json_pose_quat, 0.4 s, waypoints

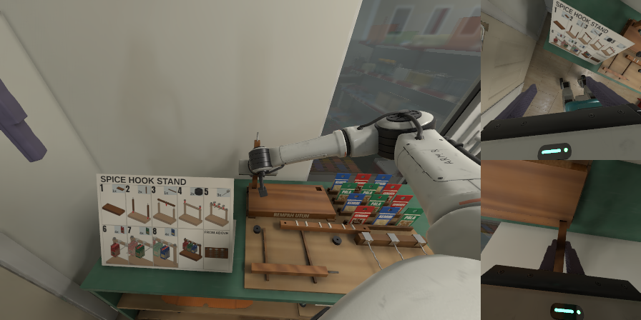R 589 -374 914, 55 -35 -75, 54 84 0, 21. L 414 150 1279, 0 0 -100, 0 -100 0, 128. Base. Head -30 36. Camera 146 -44 1385, 70 -41 -59, -50 -87 0
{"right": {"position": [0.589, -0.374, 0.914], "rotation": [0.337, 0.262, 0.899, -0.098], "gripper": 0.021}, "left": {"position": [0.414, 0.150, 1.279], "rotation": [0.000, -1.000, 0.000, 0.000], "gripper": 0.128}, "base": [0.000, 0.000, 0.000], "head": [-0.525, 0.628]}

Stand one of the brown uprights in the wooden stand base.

{"right": {"position": [0.593, -0.378, 0.904], "gripper": 0.013}, "left": {"position": [0.414, 0.151, 1.279]}, "head": [-0.523, 0.628]}
